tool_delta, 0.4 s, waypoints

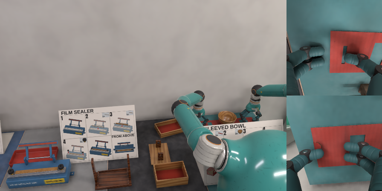R 665 1085 1319, -3 100 -2, -100 -3 -9, 35, tips 0 -28 130, 12 25 131, -12 25 131. L 320 1093 1289, 5 100 0, 99 -5 9, 34, tips 0 26 129, 12 -25 130, -12 -25 130. Base. Camera 1094, -2 55 84, 100 3 0

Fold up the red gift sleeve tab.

R500486503498500500499t500501500i500500500m500500500 L500500501t500500500i500500500m500500500 B500500500
